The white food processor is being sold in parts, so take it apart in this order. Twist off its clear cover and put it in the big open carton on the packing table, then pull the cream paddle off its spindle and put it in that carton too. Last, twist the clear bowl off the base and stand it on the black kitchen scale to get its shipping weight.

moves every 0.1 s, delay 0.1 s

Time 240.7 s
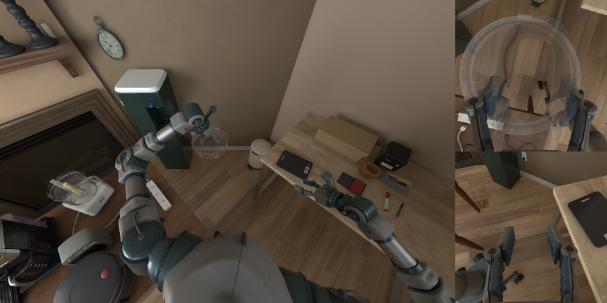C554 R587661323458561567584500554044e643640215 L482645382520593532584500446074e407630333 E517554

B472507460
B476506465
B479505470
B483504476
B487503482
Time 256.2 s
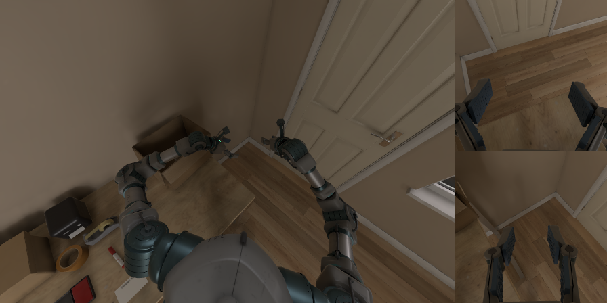C554 R555643375483562577598500521044e609654285 L510658373573562530538500407096e402646323 E517554

hold
hold
hold
hold
B497500499
B493500497
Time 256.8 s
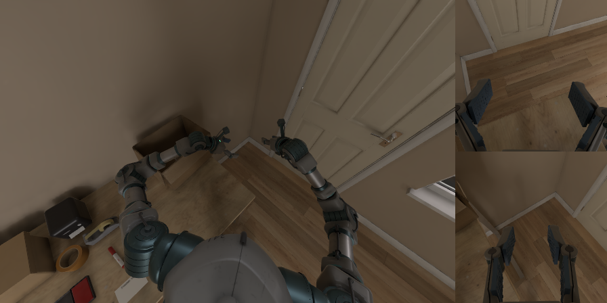C554 R555643375483562577598500521044e610654284 L510658373573562530538500407096e402646323 E517554

B489500496
B486500495
B482500494
B478500492
B475499490
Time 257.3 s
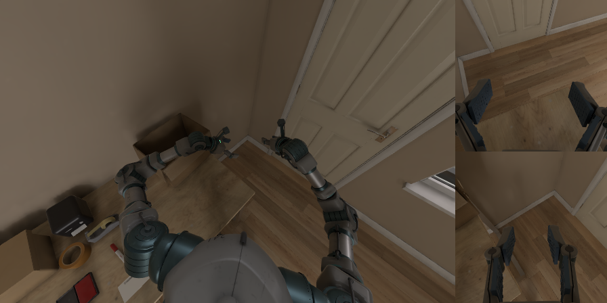C554 R555643375483562577598500521044e610654284 L510658373573562530538500407096e402646323 E517554

B472499489
B468500489
B465500487
B462500486
B458500485
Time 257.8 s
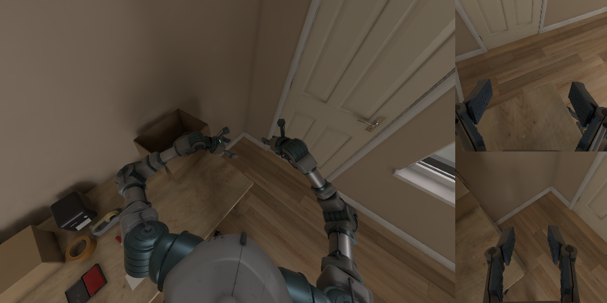C554 R555643375483562577598500521044e610654284 L510658373573562530538500407096e401646323 E517554

B455500484
B452500482
B450500481
B447500481
B445499480
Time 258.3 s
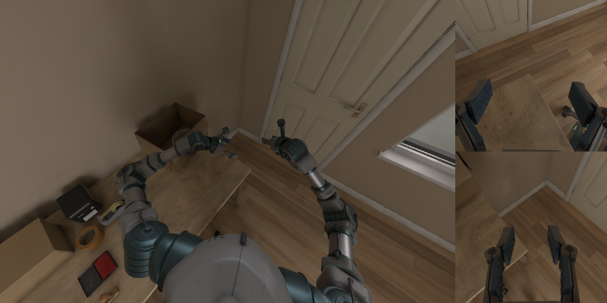C554 R555643375483562577598500521044e610654284 L510658373573562530538500407096e401646323 E517554

B442500478
B439500477
B437500477
B435500477
B433500476
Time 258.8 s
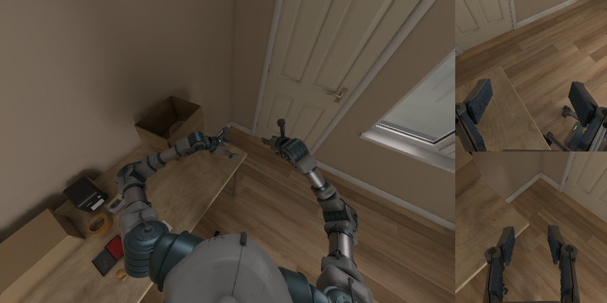C554 R555643375483562577598500521044e609654285 L510658373573562530538500407096e401646323 E517554

B431500475
B430500474
B429501473
B428501473
B426500473
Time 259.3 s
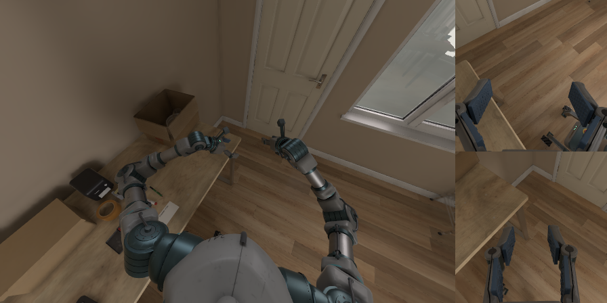C554 R555643375483561577598500521044e609654285 L510658373573562530538500407096e401646323 E517554

B425500472
B424501472
B423501472
B423500472
B423500472
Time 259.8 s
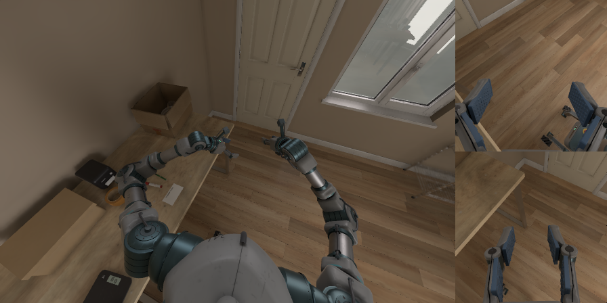C554 R555643375483561577598500521044e609654285 L510658374573562530538500407096e401646324 E517554

B423501472
B423501471
B423500471
B424500472
B425500473
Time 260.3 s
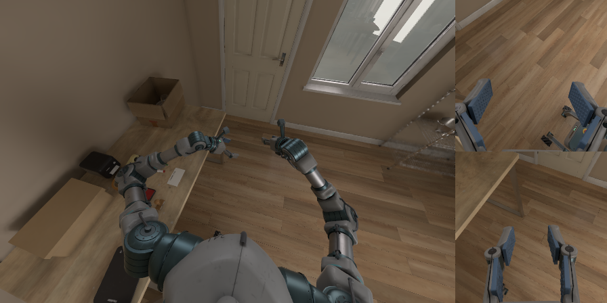C554 R555643375483561577598500521044e609654285 L510658374573562530538500407096e401646324 E517554

B425501472
B425501472
B427501473
B429500474
B430500474
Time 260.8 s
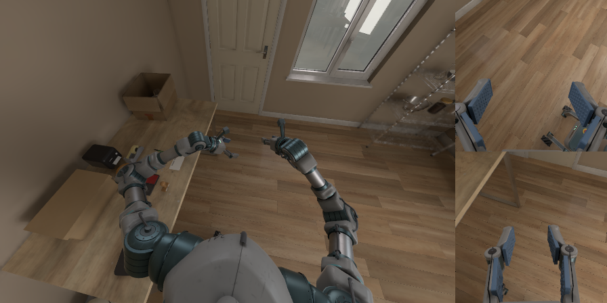C554 R555643375483561577598500521044e609654285 L510658374573562530538500407096e401646324 E517554

B431500475
B433500476
B435500476
B437500477
B439500478
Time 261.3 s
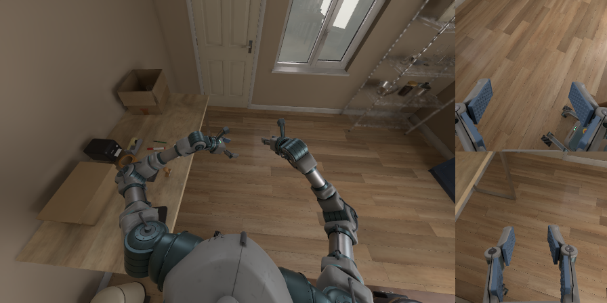C554 R555643375483561577598500521044e609654285 L510658374573562530538500407096e401646324 E517554

B442500478
B444500479
B447500480
B449500482
B452500483
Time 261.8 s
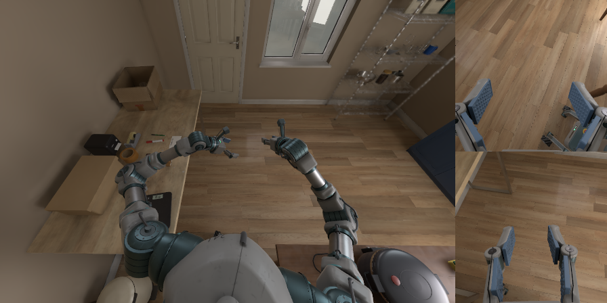C554 R555643375483561577598500521044e610654285 L510658374573562530538500407096e402646324 E517554

B455500483
B459500484
B462500486
B465500487
B467499488
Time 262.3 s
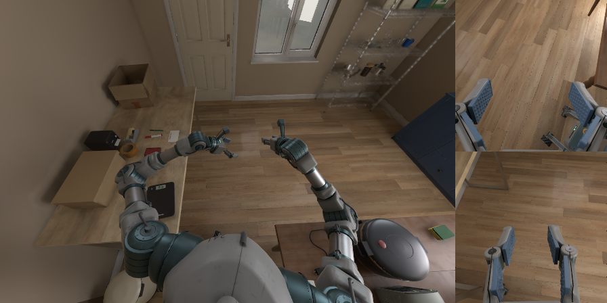C554 R555643375483561577598500521044e610654285 L510658374573562530538500407096e402646324 E517554

B471499490
B475500491
B478500492
B482500493
B485500495
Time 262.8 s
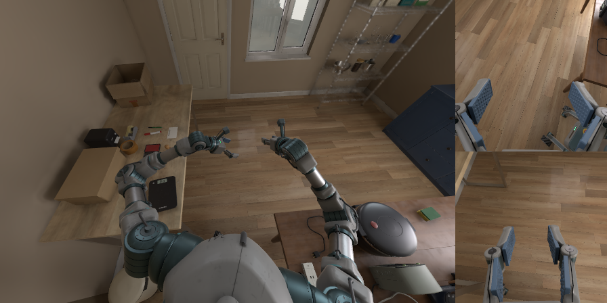C554 R555643375483561577598500521044e610654285 L510658374573562530538500407096e402646324 E517554

B489500496
B493500497
R501499499 B497500498
B498499497
B498497491
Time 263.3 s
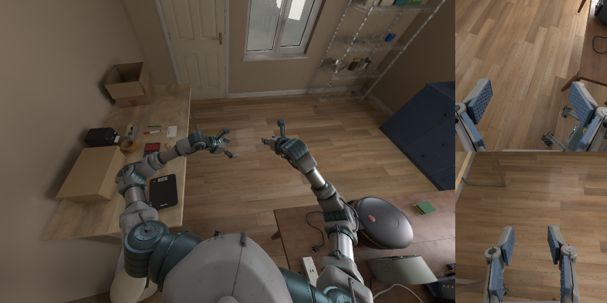C554 R555643375483562577598500521044e610654285 L510658374573562530538500407096e402646323 E517554

B496494482
B493491472
B491489463
B489486455
B486484447
